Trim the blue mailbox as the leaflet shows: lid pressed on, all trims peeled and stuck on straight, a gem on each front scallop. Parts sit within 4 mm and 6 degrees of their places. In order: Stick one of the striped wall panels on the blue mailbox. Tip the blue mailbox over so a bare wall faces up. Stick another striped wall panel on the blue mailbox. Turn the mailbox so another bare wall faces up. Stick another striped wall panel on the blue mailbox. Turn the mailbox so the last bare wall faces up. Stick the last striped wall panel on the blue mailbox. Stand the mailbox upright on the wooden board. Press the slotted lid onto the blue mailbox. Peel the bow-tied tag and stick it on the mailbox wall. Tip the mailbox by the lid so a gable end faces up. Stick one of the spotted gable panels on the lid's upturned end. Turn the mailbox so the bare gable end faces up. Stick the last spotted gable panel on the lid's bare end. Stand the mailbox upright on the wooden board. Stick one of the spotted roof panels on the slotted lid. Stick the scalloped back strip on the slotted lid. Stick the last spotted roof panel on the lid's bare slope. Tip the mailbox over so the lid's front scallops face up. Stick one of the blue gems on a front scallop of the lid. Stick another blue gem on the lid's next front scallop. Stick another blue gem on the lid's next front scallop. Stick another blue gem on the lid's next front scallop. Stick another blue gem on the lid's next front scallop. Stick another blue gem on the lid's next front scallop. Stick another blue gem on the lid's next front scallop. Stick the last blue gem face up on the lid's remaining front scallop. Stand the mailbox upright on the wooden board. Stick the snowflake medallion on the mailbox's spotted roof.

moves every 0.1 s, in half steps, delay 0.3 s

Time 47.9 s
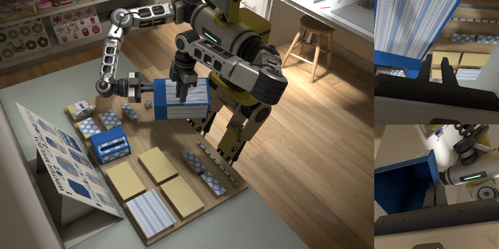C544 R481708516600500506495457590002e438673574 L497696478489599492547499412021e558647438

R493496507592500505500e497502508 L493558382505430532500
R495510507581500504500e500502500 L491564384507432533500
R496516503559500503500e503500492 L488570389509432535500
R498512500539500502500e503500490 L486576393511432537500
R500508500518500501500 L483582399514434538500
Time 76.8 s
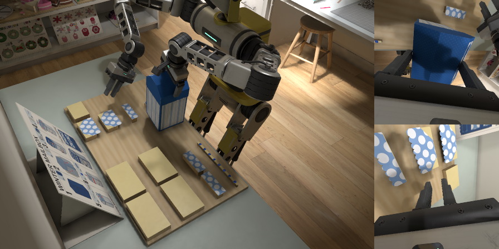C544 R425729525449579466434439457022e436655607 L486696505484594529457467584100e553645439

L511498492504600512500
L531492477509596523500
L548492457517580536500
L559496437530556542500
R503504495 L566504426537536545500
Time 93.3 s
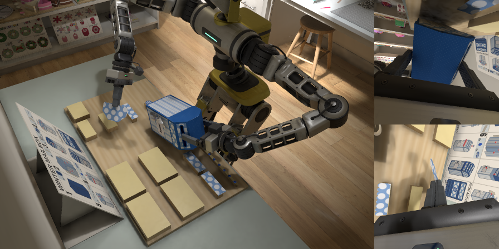C544 R442711490487580441469440426000e438647590 L509722472428528564432494427100e614677447

R636458478473438498500
R634464476471442498500
R626478477470448500500
R612488479470454500500
R585502484476466500500
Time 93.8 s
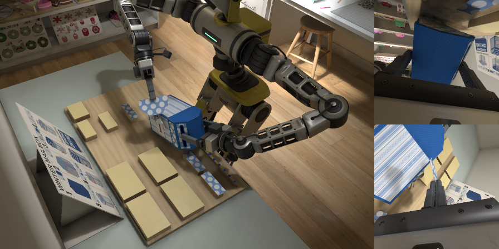C544 R478698484526566430510426434000e438649590 L509722472428528564432494427100e614677447

R555510486484478498500e503528467
R529512490492490499500e503512479
R510512497498498500539
R502508500
hold
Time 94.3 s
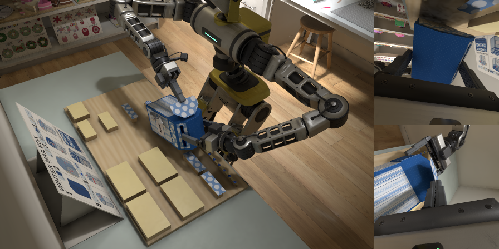C544 R501697479549551429528414458000e437659580 L509722472428528564432494427100e614677447

hold
hold
R500504500507500505500
R500508500514500510500
R502514498525500519500
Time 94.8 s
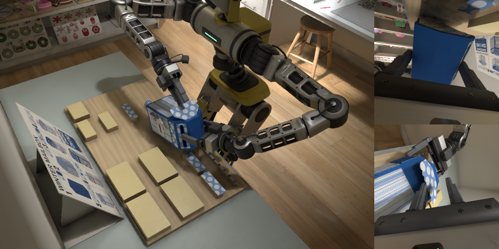C544 R502699479549551429529414458039e437659579 L509722472428528564432494427100e614677447

R501518496536500525500
R502520498545500532500
R502520500549500533500
R500518500547500531500
R500516500541500528500
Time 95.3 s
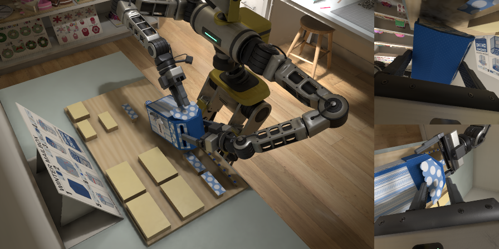C544 R502702478540572443541431440039e441653572 L509722472428528564432494427100e614677447

R500510502531498522500
R500506502520500515500
R498502500509500509500
hold
hold
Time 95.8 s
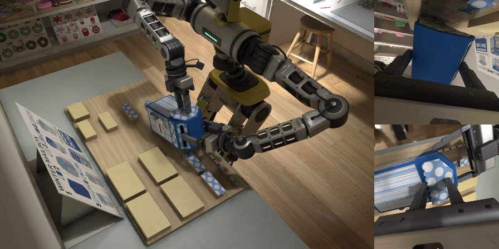C544 R502706479519595475554469422039e455643555 L509722472428528564432494427100e614677447

hold
R500504500e502496502
R500506500
R502510498
R502512498
R502514498
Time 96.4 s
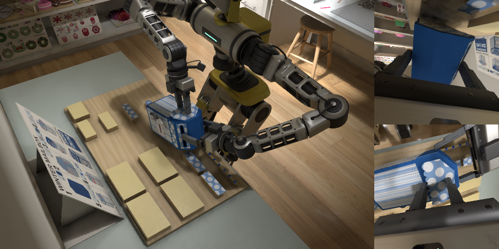C544 R502707479516596477555472421039e458642553 L509722472428528564432494427100e614677447

R504514497
R504512497 L500498500
hold
hold
R502506500500498500500
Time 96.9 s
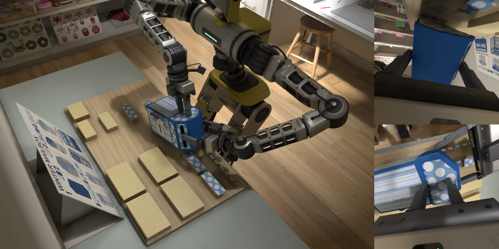C544 R502710478516596477555472421039e458643552 L509722471428528564432494427100e614677447

R502506502500494502500
R502506502500492502500
R504506501500492502500
hold
R504506501500498500503
R503506504
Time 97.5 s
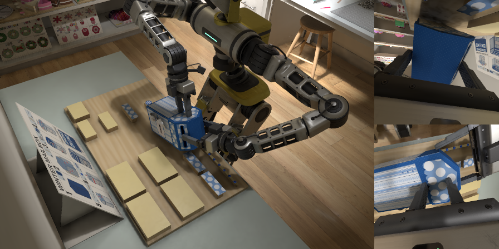C544 R502710478517596477557471423039e458644552 L509722471428528564432494427100e614677447

R503506504
R503508504
hold
R504508501
hold
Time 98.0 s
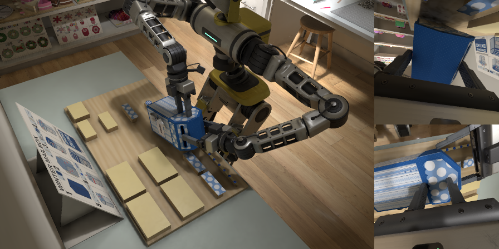C544 R502710478517596476558471424042e457644553 L510722471428528564432494427100e614677447

hold
R501500504
R497494508504504499500
R488484516508520497500
R477478522509538495500
R464480532512562488500
R455486539516580486500e488464542
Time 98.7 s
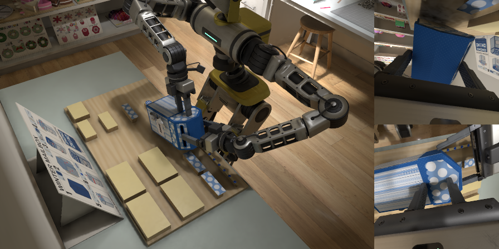C544 R502709479517596477556472422042e457644553 L509722472428528564432494427100e614677447

R450494542518592483500e492462542
R450500542520596483500e492468542
R448506542520598483500e494472539
R448510542518600485500
R448514542518600487500
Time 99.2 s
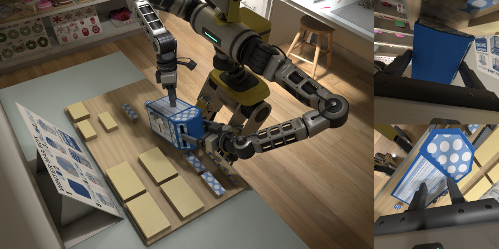C544 R491705489514597480490481402042e454636562 L509722472428528564432494427100e614677447

R448516542516600487500
R448516542516600487500e506474529 L500492500498500498500
R450518542517600489500e512472525 L498482502495500497500
R449520540515602490500e513476520 L494460511486500490500
R451524540513600492500 L487442522475502483500
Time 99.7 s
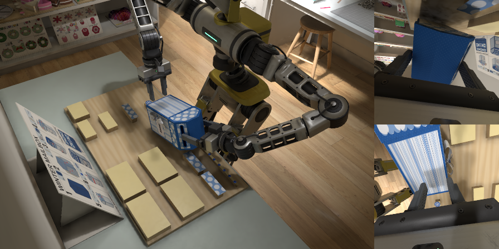C544 R476709500511598485414501449042e453629573 L509722471428528564432494427100e614677447

R455522535513592492500e500492516 L478436531466500477500
R460520532511582494500e481512519 L471436539462500473500
R460522530509578495500e467528525 L466440543459500470500
R462524530510578497500e464534528 L461446552457500468500
R464524528510576497500e466538527 L458452557457498470500
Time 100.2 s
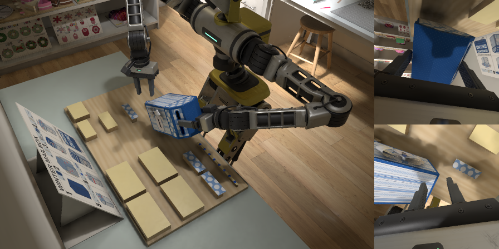C544 R463714510508599489408511537042e455623578 L506709477435551556431488429100e615676448

R471520522508564497500e471532522 L463466550464498475500
R478518517504550499500e478526517 L470482541473498482500
R484514513504540499500e484520513 L475488536480500485500e409418511
R486514512504536499500e489514510 L477490536482502485500e421382542
R484514513504536499500e489514510 L477490534480500485500e434354574
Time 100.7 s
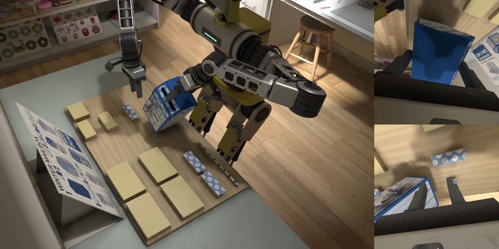C544 R454720518505600493451509586042e446632585 L496697490453583529426481435100e586656436

R478520517504550499500e486522514 L471492535471504484500e422366590
R469530525506576499500e481534519 L462500544460518478500e383398600
R462542530508594499500e475544524 L465508548458532476500e378438591
R462550530508600499500e477548520 L481514537465540483500e416476559
R469550523506598501500e480548515 L498514516478538491500
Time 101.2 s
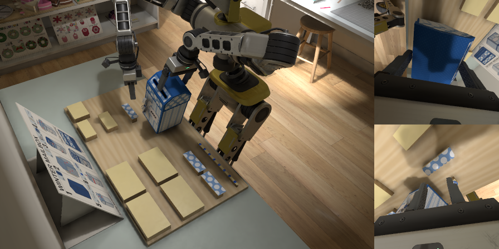C544 R450724521503600494484506598042e443637589 L490695499465593512423479440100e564625449

R477546520506592501500e487534508 L506512501492528497500
R480540515504576501500e494518501 L506510497498514498500
R485530510502552502500 L504510497500506500500
R493516507502530502500 L502508498500502500510
R498506502
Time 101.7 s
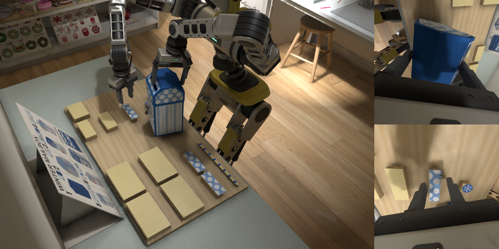C544 R441738529501600499571500570042e437649593 L486698506479598495406478473100e545617462

L500500500
R500500500500500500500
L500496502
L502488502
L506474499
L507458495498504500500
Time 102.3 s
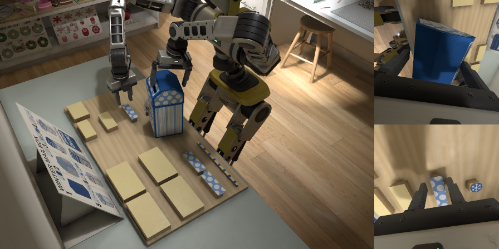C544 R439741530500600500583500555042e437650592 L486699506479598495406478474110e545618461

L506450483494514501500
L500450462488530502500
L498460434482550501492
L499482409476566502500
L507506396472576500492
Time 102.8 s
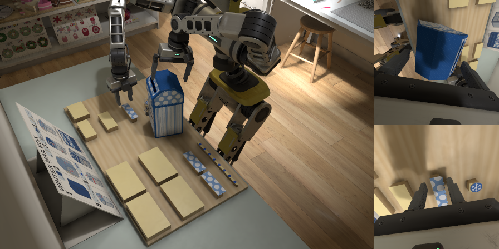C544 R439741530500600500583500555042e437650592 L487692505479598494405478477110e550617460

L518530392467580499500
L529546395464582499492e571564449
L536558402463582497500e580568456
L543564409461580496492e584574465
L546570414461578496500
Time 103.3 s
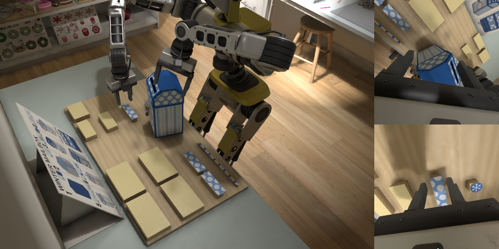C544 R439741530500600500583500555042e437650592 L489688481472595488412479542094e563629446

L549574420459578494492e592600480
L554576425456578492500e594612494
L558578429456576488492e599608512
L561578434454574489500
L564580440452574487492
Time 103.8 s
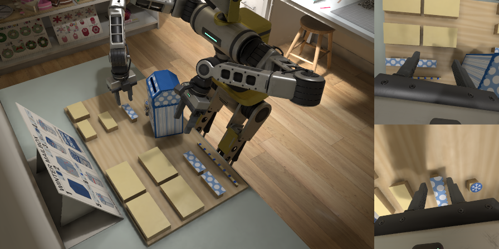C544 R439741530500600500583500555042e437650592 L499704458463591480458503591070e586651437

L569580447451572485500e600564562
L571576457453568485492e591540571
L570570465455562484500
L559556477462552487492
L543540488472536490500
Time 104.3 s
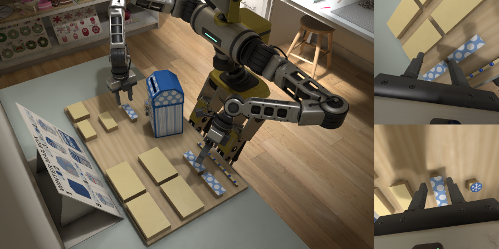C544 R439741530500600500583500555042e437650592 L515726440454584472527543586054e614677447

L525524494483520494492
L512510498493508497500
L504502499500502498492
L500500500500500500500
L498500500500500500497
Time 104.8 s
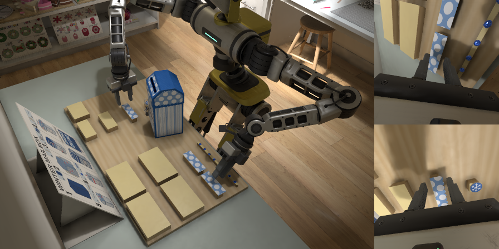C544 R439741530500600500583500555042e437650592 L530741433449579466564561546030e628679461

hold
L498500498
L498502498
L495506497
L493512495
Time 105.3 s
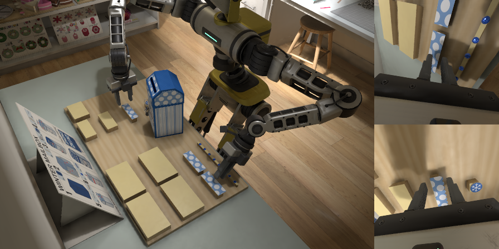C544 R439741530500600500583500555042e437650592 L531741433449579466566561543019e628679461

L491514493
L491514493
L491514495
L493510497e492490487
L497506496500500500481e495488491
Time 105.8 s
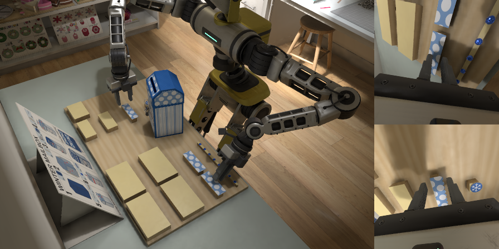C544 R439741530500600500583500555042e437650592 L529743432449579466566561544019e626679459

L500502498
hold
hold
hold
L502504500
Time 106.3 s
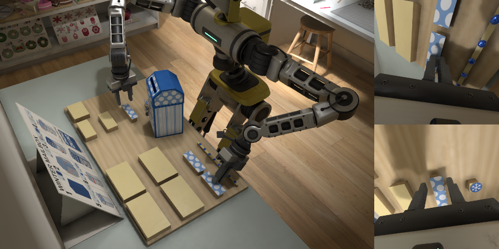C544 R439741530500600500583500555042e437650592 L528745431448579466565562543006e624677456

L502498500
L500488500
L494474501506494497500
L484456504514484496500
L470438515524468497500
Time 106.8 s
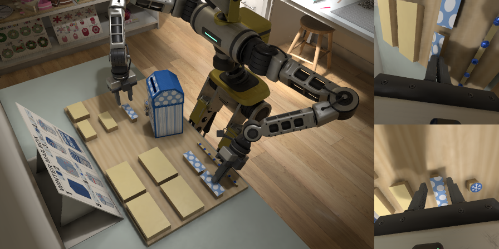C544 R439741530500600500583500555042e437650592 L528744431448578466565563543003e624677456

L453422525534450495500
L445416538542434494500
L443414551545424491500
L442416561543416490500
L443416569536412487500e356420454
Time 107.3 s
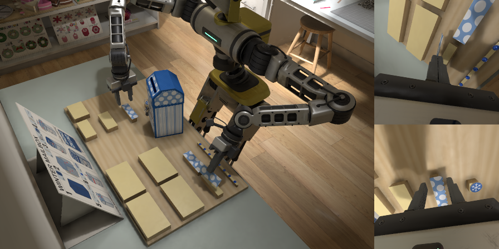C544 R439741530500600500583500555042e437650592 L521730433458585468554552567000e616675449

L444418575532410485500e355412479
L447420581526408482500
L448424585521408479500
L450426588515408478500
L451430594508406475500e380432548
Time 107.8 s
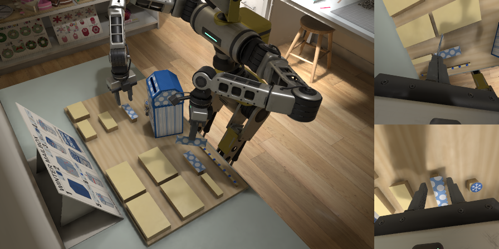C544 R439741530500600500583500555042e437650592 L506707450488597481489518598000e580657435

L454434598504406471500e384434564
L456442601497408468500
L463456607491410467500
L469474606487416466500
L478492598485424466500
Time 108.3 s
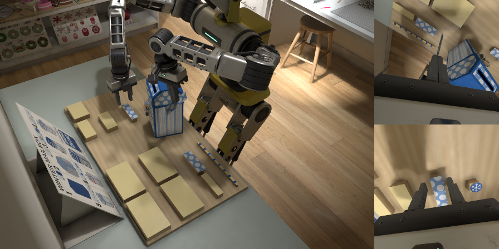C544 R439741530500600500583500555042e437650592 L493688475521598496420519557000e546638445

L486504583485438470500
L494510557489456479500
L499510533494474487500
L500506512
hold
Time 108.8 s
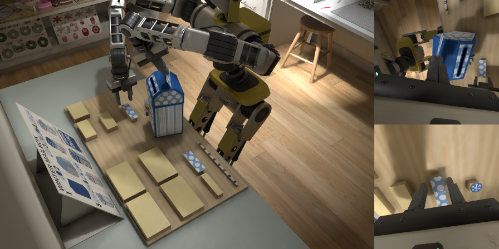C544 R439741530500600500583500555042e437650592 L485682501548587511413549489000e524632464

hold
L500506500
L500514500
L498518498
L498516498498500500520
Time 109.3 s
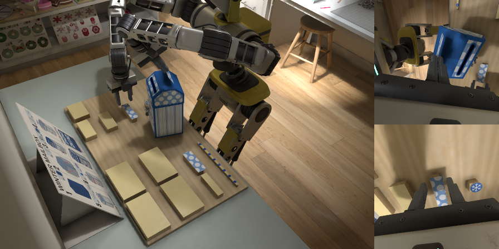C544 R439741530500600500583500555042e437650592 L485683505551585514419553477000e522632466

hold
hold
L500500498
L500500498500500502500
L498502500499500506500
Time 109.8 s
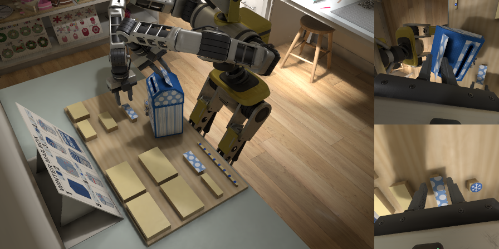C544 R439741530500600500583500555042e437650592 L485686505551585514418553477020e521633466

L496504501498500512500
L496508499493500523500
L495510497491500534500
L496508499490500540500
L496508499488500544500
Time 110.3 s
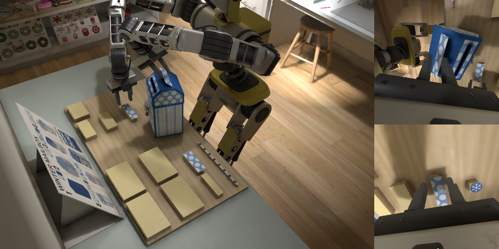C544 R439741530500600500583500555042e437650592 L484687505545588512415547476020e522633465

L496508499488500542500
L496506501489500538500e544472494
L496502501492500527500
L498500500496500517500
L498502498499500508500
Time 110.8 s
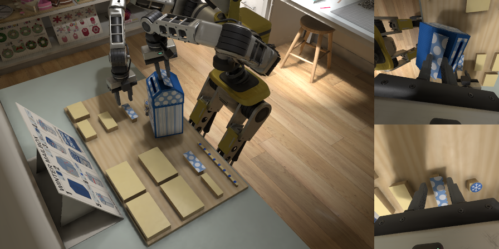C544 R439741530500600500583500555042e437650592 L483690505510600502404510473020e534626461

hold
hold
hold
L500502500
L498504498
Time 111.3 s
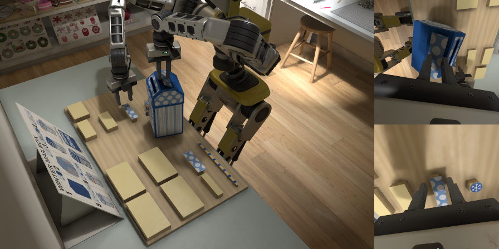C544 R439741530500600500583500555042e437650592 L482690505498600500404498473020e539623460

L498506498
L498508498
hold
L500504500
hold
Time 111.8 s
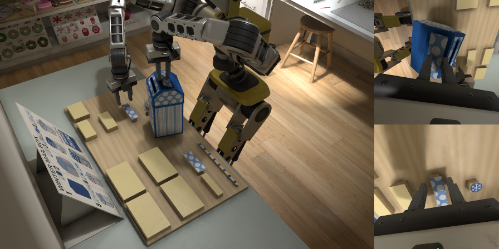C544 R439741530500600500583500555042e437650592 L482691504498600500404498473020e538623460

L500504500500500500504
L498502500
L498500500
hold
hold
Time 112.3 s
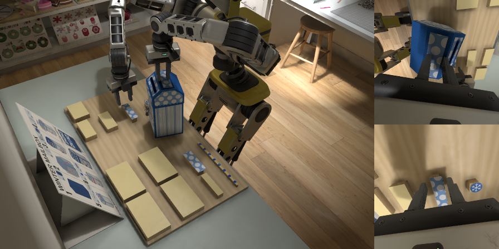C544 R439741530500600500583500555042e437650592 L482691504498600500404498473023e538623460

L502504502
L502508502
L502508500
hold
hold
L500498500
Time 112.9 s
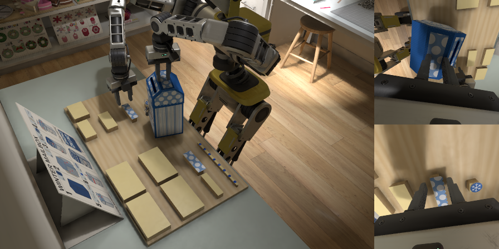C544 R439741530500600500583500555042e437650592 L482692505498600500404498473024e538623460

L500488498502504500500
L500476498507516503500
L499468496513530508540
L501466492522546513540
L500468486531562518540
L499476480534570525540
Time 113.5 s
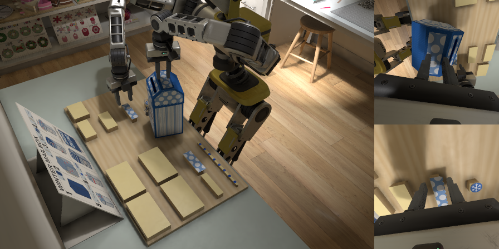C544 R439741530500600500583500555042e437650592 L482688504497600503402497481024e539624459

L500482476533574532539
L502490473532574538500
L502496473530570542500
L502500471529568548500
L502502471528564554500
